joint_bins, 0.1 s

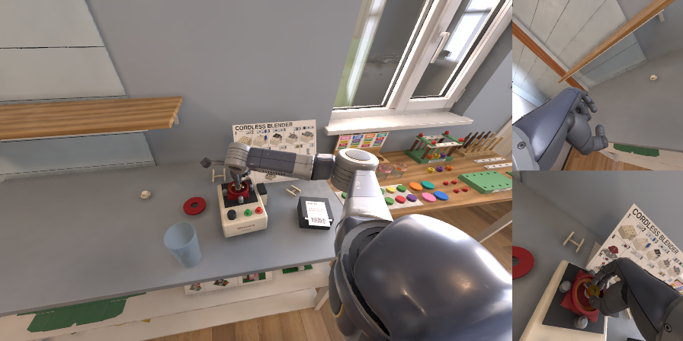R joints 47 82 -91 87 47 -76 75, 593 -275 149, 0 0 -100, 87 -50 0, 17, tips 14 30 124, 24 62 125, 6 61 124, -10 41 57, -21 41 52. L joints 69 66 -47 121 50 -91 29, 481 318 334, 34 3 -94, -94 -8 -34, 15, tips 17 -25 106, 17 -68 108, 6 -44 74, -10 -40 66, -21 -39 59. Torso joints 603. Base. Head -33 39. Camera 105 -47 655, 65 -42 -64, -54 -84 0

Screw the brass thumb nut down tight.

117 126 131 118 126 109 151 4 128 128 128 128 128 128 128 128 128 128 128 128 128 128 128 128 128 128 128 128 128 128 41 128 128 128 128 128 128 128 128 128 128 128 128 128 128 128 128 128 128 128 128 128
